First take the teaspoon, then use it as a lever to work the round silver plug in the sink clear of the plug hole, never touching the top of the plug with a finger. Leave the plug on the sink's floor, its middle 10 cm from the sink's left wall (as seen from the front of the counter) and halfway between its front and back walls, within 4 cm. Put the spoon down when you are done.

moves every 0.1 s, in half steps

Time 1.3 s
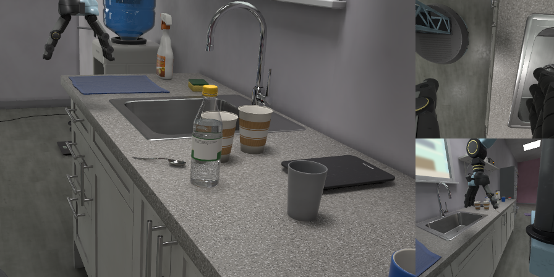C517 R408561653501600501592499540152t500408676i530590678m500590678r470590678e324424609

hold
Ri500503499r500503499
Ri500513494r500513494
Ri500520490r500520490
Ri500528482r500528482
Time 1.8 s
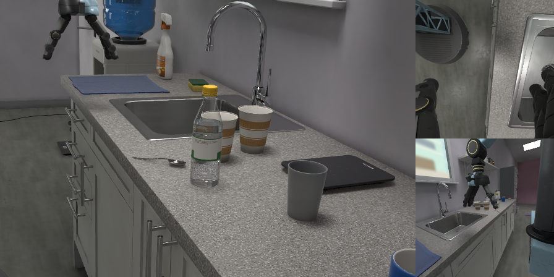C517 R408561653501600501592499540152t500408676i530605671m500590678r470605671e324424609

Ri500522485r500522485
Ri500515489r500515489
Ri500507494r500507494
hold
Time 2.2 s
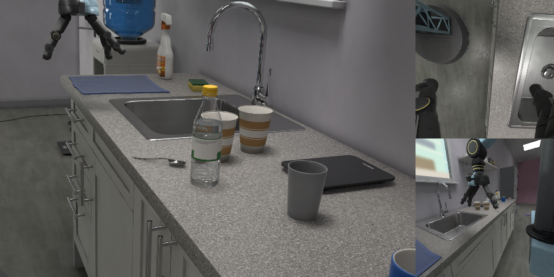C517 R408561653501600501592499540152t500407676i530623659m500590678r470623659e324424609

hold
R502500496t500504500m500497500
R507504490500498500500t500507500m500493500
R513508481500496500500t500510500m500490500
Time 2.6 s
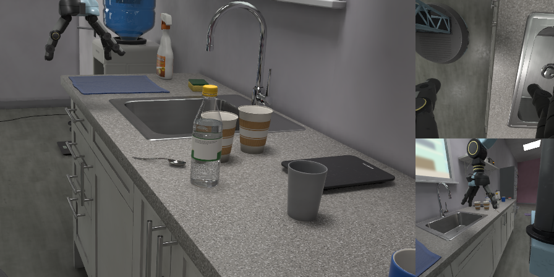C517 R408562652500600501591499541149t500413676i530620661m500585679r470620661e325424608

R520512471498492498500t500511500m500490500
R526514459498490498500t500510499m500490499
R533518452498488498500t500508499m500490499
R537520448500488498500t500506499m500489499
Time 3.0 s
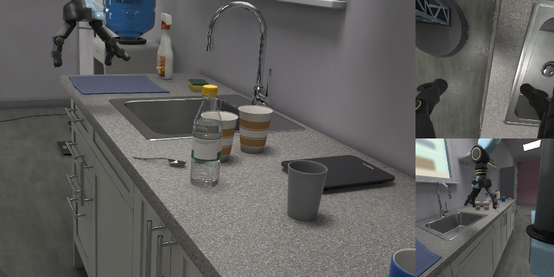C517 R414565643502600500588499547124t500424676i530620661m500571678r470620661e329425606

R539520448498488498500t500506500m500489500
R537518448498488498500t500507500m500489500
R537520446498488498500t500508500m500489500
R537522446498488496500t500508500m500489500
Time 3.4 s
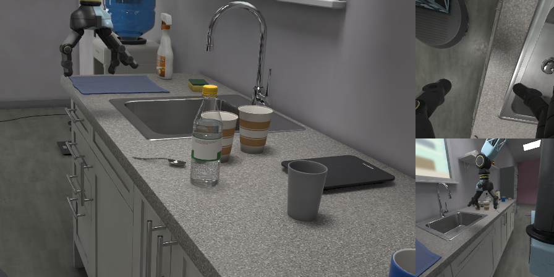C517 R423569633503600499584498555104t500431676i530620661m500558678r470620661e335427603

R537520446498488496500t500509500m500489500
R537520448498488496500t500509500m500488498
R537520446498488498500t500509500m500488493
R537522446498488498500t500509500m500488488
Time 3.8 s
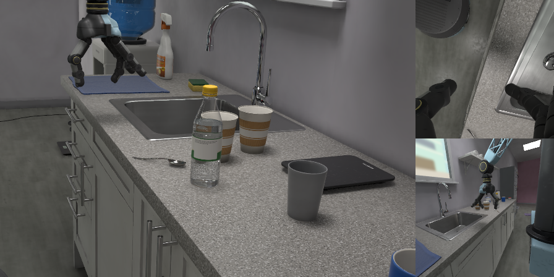C517 R430574622505600499579497562079t500440676i530620661m500543673r470620661e341430598

R537520446498486496500t500509500m500489485
R537520448498486496500t500509500m500490489
R537518446498488496500t500509497m500490494
R537520446498488498500t500511491m500490498
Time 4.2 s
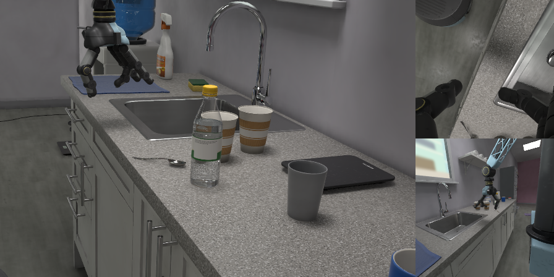C517 R438578611507600498572496569056t500451675i530620661m500530661r470620661e347433593

R537520446500488498500t500511486m500494499
R535522448500488496500t500511485m500495500
R537520446498488496500t500510489m500496500
R537520446498488496500t500509494m500497500
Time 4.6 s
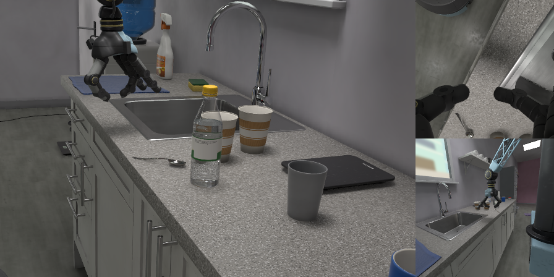C517 R446582600509600498566495575035t500465658i530620661m500524660r470620661e353437587

R537520446498488496500t500507498
R537520446500488496500t500506500
R535520448500488498500t500505501
R537520446500488498500t500502500m500499499
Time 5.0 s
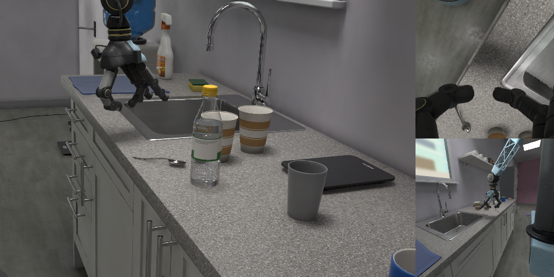C517 R454586589510599499559494580027t500472658i530620661m500523660r470620661e358442579

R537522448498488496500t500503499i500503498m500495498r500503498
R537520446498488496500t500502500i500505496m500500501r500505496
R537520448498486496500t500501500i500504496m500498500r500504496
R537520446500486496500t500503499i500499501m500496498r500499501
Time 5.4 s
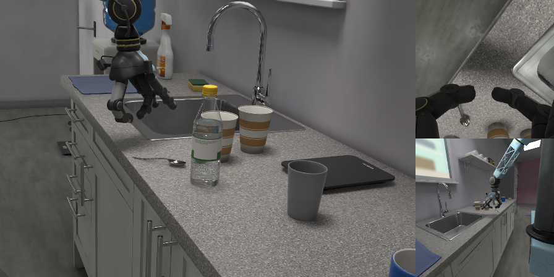C517 R462591578512599500551494586024t500474657i530622659m500521660r470622659e363447572

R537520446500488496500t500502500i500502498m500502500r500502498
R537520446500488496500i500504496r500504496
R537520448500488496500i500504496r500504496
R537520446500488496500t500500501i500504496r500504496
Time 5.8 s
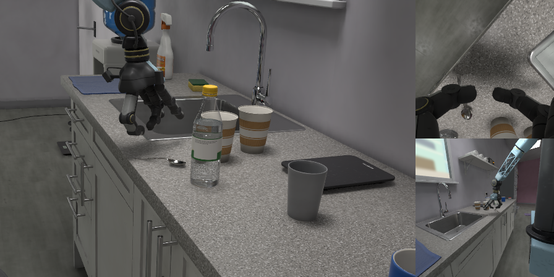C517 R470595567514599501543492590024t500475657i530622660m500522660r470622660e368454563

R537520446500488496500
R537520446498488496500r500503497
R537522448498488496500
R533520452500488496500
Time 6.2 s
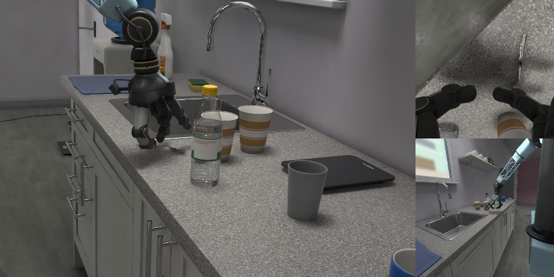C517 R478599557516599502535492593024t500475658i530622660m500523660r470621660e372462555

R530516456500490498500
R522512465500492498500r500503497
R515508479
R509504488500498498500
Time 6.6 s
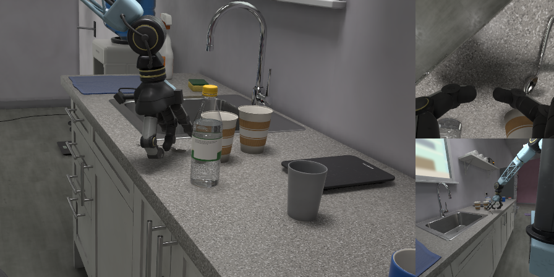C517 R482601550517598504531491595024t500475658i530622660m500523660r470620661e374468550

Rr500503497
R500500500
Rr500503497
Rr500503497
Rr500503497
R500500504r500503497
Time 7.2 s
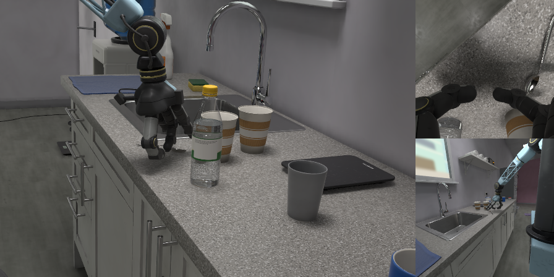C517 R482601550517598504530491595024t500475658i530622660m500523660r470617664e374468549

R499498516
R500498534r500505496
R503496562500502500500
R505494582500504500500
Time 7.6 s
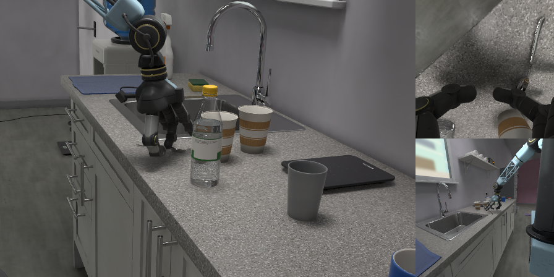C517 R482601557517598504531491595024t500475658i530622660m500523660r470618663e375467553

R507492597498506500500r500505496
R507492593r500505496
R506494570500504500500
R502496544
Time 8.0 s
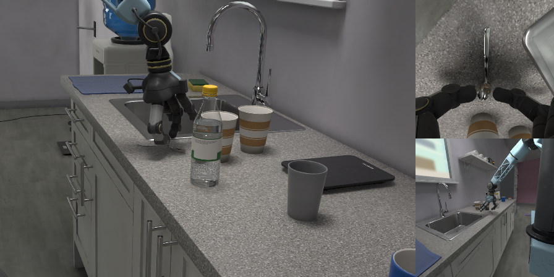C517 R484600575517598502534492594024t500475658i530622660m500523660r470623658e378464563

R499498518r500502498
R500498508
hold
hold
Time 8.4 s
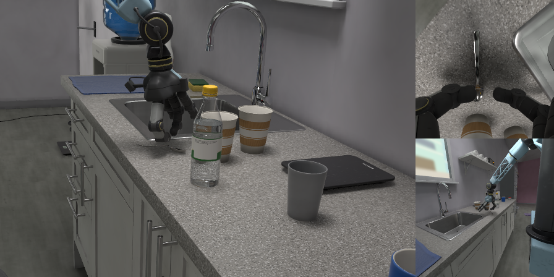C517 R484600577517598503534492594024t500475658i530622660m500523660r470623659e378464565

R498502498
R496506498
R492514496498498500500
R490518495
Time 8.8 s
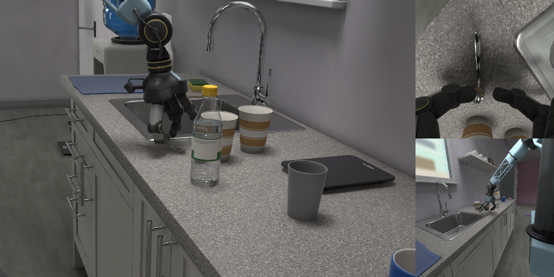C517 R483601577517598502534492594024t500475658i530622660m500523660r470623659e379464564

R490520495498498500500
R492522496
R494522496
R498522498
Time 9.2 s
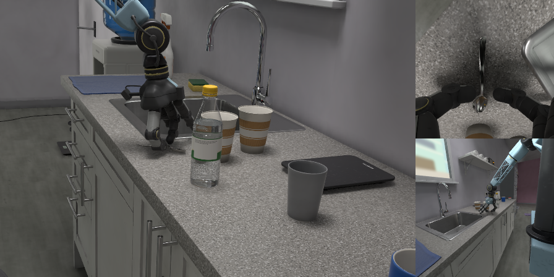C517 R482606576517598502533493594024t500475658i530622660m500523660r470623659e380465564

R500518498
R500514500
R500512502
R500514502500498500500
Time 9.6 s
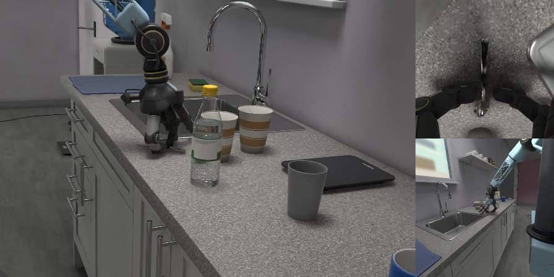C517 R482607576517599501533493594023t500477656i530622660m500523660r470623659e381466564

Rt500498502
Rt500498503i500502498
Ri500503498m500500501
Rt500497504i500503497
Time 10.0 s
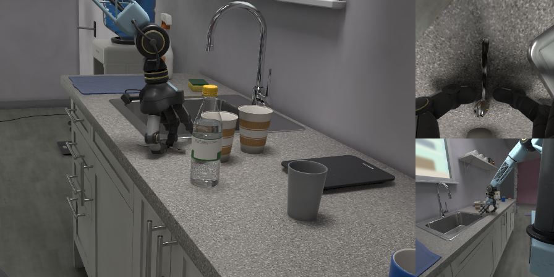C517 R482608576517599501532494594023t500477656i530623659m500522659r470623659e381466565

Rt500499503m500499501r500502498
Rt500503502m500496500
hold
Rm500496501
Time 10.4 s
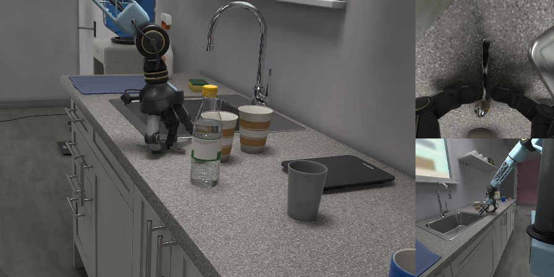C517 R481608575517599501532494594018t500478656i530625657m500519659r470622659e381466565

Rt500502502m500496501
Rm500496501
Rt500502502m500496501
Rt500502502m500499501
Rt500503502m500501501
Rm500501500
Rt500503501
hold
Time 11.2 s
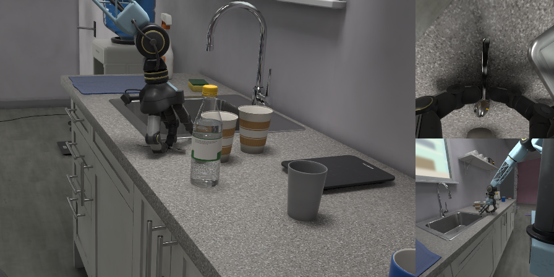C517 R482608575517599501532494594011t500483656i530625657m500517659r470622659e381466564

R500512504t500503502
Rm500501501
hold
Rt500502502
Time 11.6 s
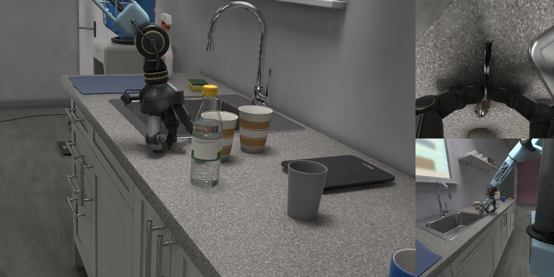C517 R482608575517599501532494594008t500486656i530625657m500517659r470622659e381466564

hold
Rt500502502
Rt500502502
hold
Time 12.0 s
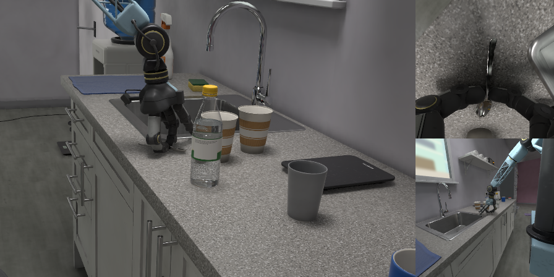C517 R482608575517599501532493594005t500488656i530625657m500517659r470622659e381466564

Rt500502502
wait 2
Rt500497501i500499501m500499500
Rt500499500i500496504m500495498r500500499
Rt500502499i500493506m500492497r500496503
Rt500503499i500493506m500491496r500493506
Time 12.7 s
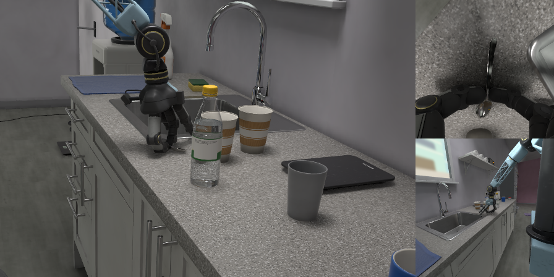C517 R482608576517598501532493594003t500489655i530623659m500515658r470618662e381466564

R498506502i500492506m500492497r500493505
R498502500t500503500r500495504
R498496500i500492506r500496503
R498486498t500504499i500492506r500494504
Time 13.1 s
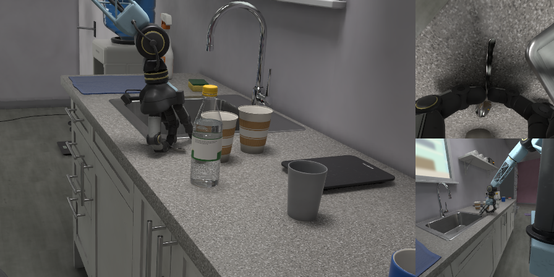C517 R482608576517598502532492594001t500490656i530619661m500514658r470611668e380466564

R498472498i500492506m500493497r500497502
R500460500t500504499i500492505m500494498
R500454502t500501500i500492505m500497499r500498501
R500454500i500492505m500498499r500499500
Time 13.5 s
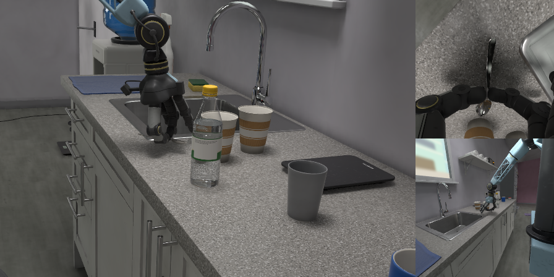C517 R482601576517598501532493594001t500490656i530609668m500514659r470607671e377463564

R500464500i500492505
R500478500i500492504r500499500
R500490500r500497502
hold
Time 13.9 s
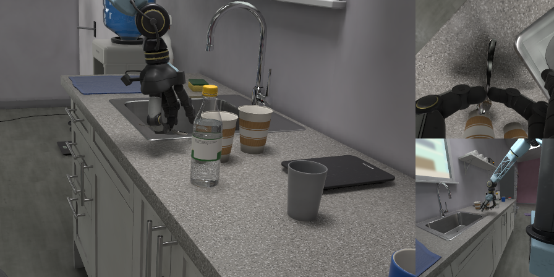C517 R482595576517598501532493594002t500490656i530600674m500515659r470605671e375460565

hold
hold
R500496506502494500500i500501500r500501499
R499492512502484502500
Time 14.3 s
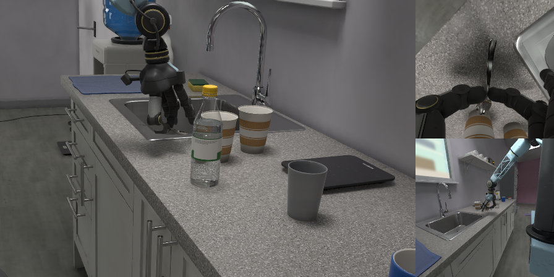C517 R482595576517598502531493595002t500490656i530599674m500515659r470603673e375460564

R499488520502470506500
R498486532503458510500t500502499m500496498r500498501e509518484
R500482542505446514500t500503499i500498501m500495498r500496502
R499480550503438516500i500497502m500494498r500495502
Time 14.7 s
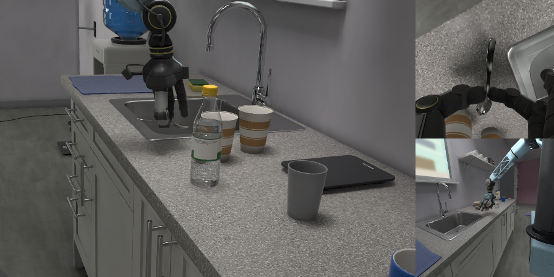C517 R481592583510599508504492600001t500490656i530600674m500514659r470602673e376464561

R501478552501434518500t500504498i500496502m500493497r500496502
R501480554499434520500m500492496r500495502
R503480554497434520500t500505497m500492495r500496502
R503482556495434522500i500498500
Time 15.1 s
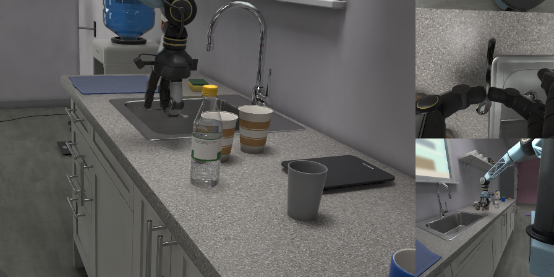C517 R481588593493599507459490591000t500490656i530596676m500514659r470597675e383471562

R501482556493436522500m500491496r500498501
R503482556489436519500i500499500m500492496
R501480552487436519500
R501476552485436519500
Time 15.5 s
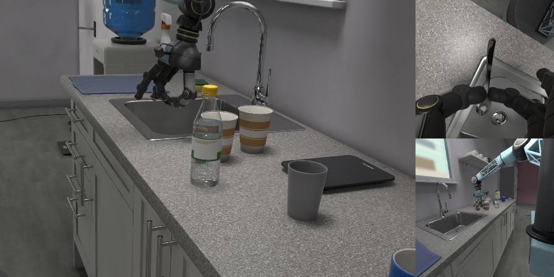C517 R481584604479598494424487564000t500490656i530594676m500514659r470595676e392477572

R501476550481436517500
R503474548479436513500
R501474546477436511500
R504476542477436511500
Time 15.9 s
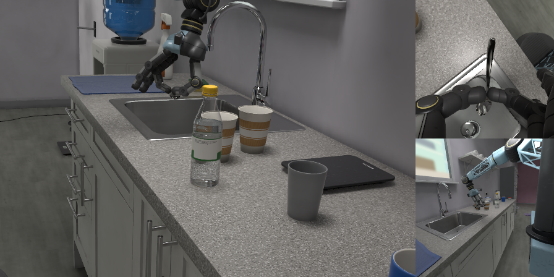C517 R481579613477593471405485526000t500490656i530594676m500514659r470595676e397479585

R504480544475436509500
R507486548474436505500
R513500555472436500500
R521518561470440498500
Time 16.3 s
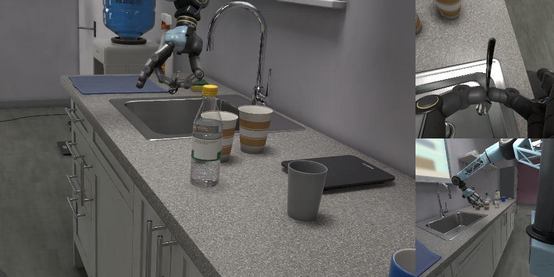C517 R483576622492585448403481484000t500490656i530594676m500514659r470595676e398477598

R530544566470446496500
R540564570472454494500
R548584567478464493500e536566570
R553596563484474491500
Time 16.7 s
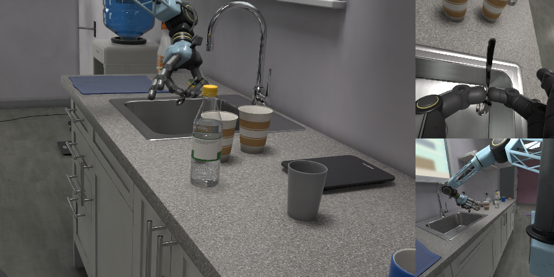C517 R491588636514574434412478457000t500490656i530594676m500514659r470595676e402485614

R557606553490486493500
R558608547496492496500
R560610541502498496500
R562606533504502496500
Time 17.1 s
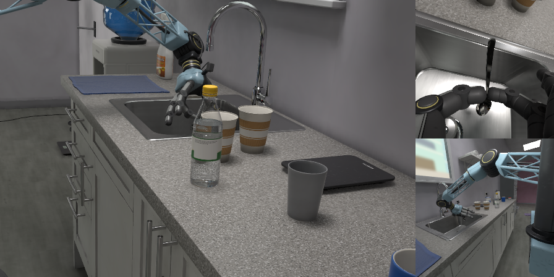C517 R503609646520570432415478452000t500490656i530594676m500514659r470595676e410507627

R558600529506506498500
R555594525508506498500
R549582519508506498500
R543570516508506498500
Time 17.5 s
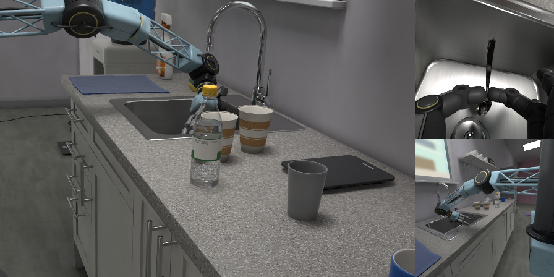C517 R514627651516573434413479455000t500490656i530594676m500514659r470595676e413533638

R533556512506506498500
R522538507506504498500
R512518503
Rt500503499m500495498r500499500
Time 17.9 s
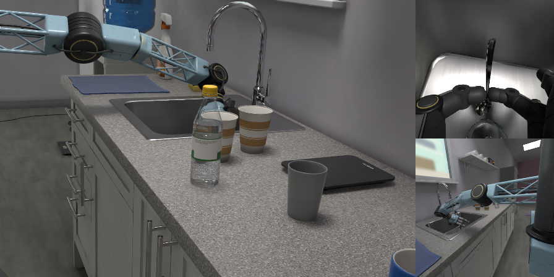C517 R519636653514576436412480458000t500490656i530594676m500514659r470595676e412549645

Rt500502500i500501500m500498499r500501500
R500500500500500498500i500503499r500503499
R500500498t500502499i500504499r500504498
Ri500503498m500496498r500503498
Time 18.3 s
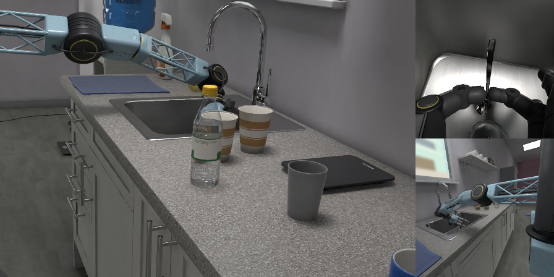C517 R519636653514576436412481457001t500490657i530597675m500515660r470597676e412549644

hold
hold
R500502500
R500506502502500500500
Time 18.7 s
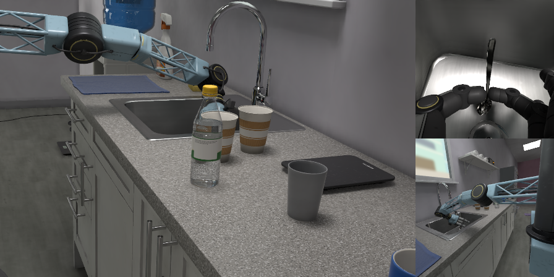C517 R519636653514576436412481457001t500490657i530599674m500515660r470599674e412549644

R500514502506500502500i500502500r500501500
R500516502508502504500
R500520500512502505500
R500524502512502505500
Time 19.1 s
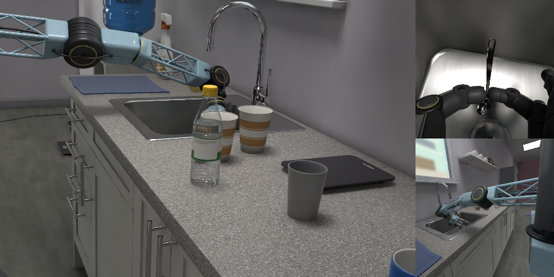C517 R519640654512579440412481457001t500490657i530601674m500515660r470600674e412553644

R498520502510500505500e505528486
R496516504508500504500i500499500e505530480
R500506498508502502500e506522472
R498504496508502500500
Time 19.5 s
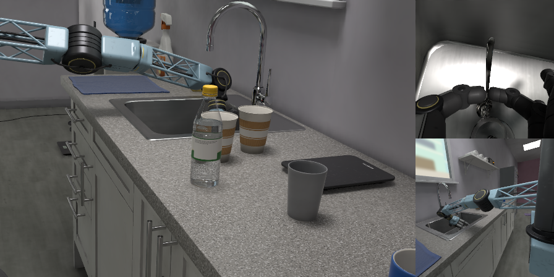C517 R519643654509583445412481457001t500490657i530600674m500515660r470600674e412558641

R494506502506502502500
R489504509506500502500
R485504515504502502500
R483500515t500503498
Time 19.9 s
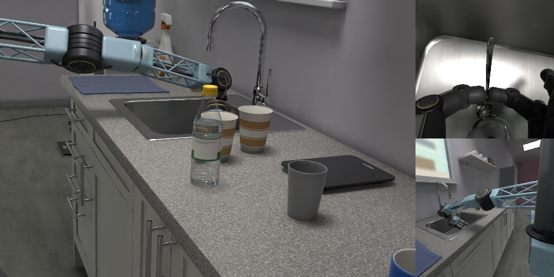C517 R517644655507585448412481457001t500490657i530600674m500515660r470600674e413556637

R479502521502500502500t500502499
R481500521
R481498519502500502500t500502499
R479504523502500502500t500503499i500498501m500495498r500498501e503496490
